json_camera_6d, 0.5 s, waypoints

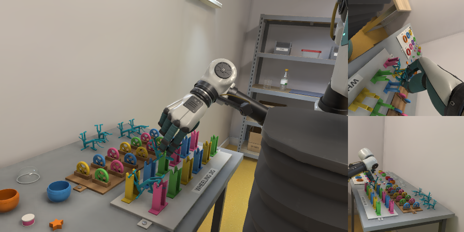R -13 78 624, -52 79 33, -37 15 -92, 1, tips 15 37 124, 23 52 125, 6 54 125, -10 43 56, -22 42 51. Base. Camera 359, 10 -96 -26
{"arm": {"position": [-0.013, 0.078, 0.624], "rotation": [0.772, 0.600, -0.212, -0.366, 0.146, -0.919], "gripper": 0.001, "thumb": [0.015, 0.037, 0.124], "index": [0.023, 0.052, 0.125], "middle": [0.006, 0.054, 0.125], "ring": [-0.010, 0.043, 0.056], "little": [-0.022, 0.042, 0.051]}, "base": [0.000, 0.000, 0.000]}

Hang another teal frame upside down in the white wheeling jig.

{"arm": {"position": [-0.018, 0.126, 0.639], "rotation": [0.766, 0.601, -0.227, -0.363, 0.113, -0.925], "gripper": 0.000, "thumb": [0.015, 0.047, 0.120], "index": [0.022, 0.048, 0.124], "middle": [0.005, 0.048, 0.122], "ring": [-0.010, 0.043, 0.056], "little": [-0.021, 0.042, 0.051]}, "base": [0.000, 0.000, 0.000]}
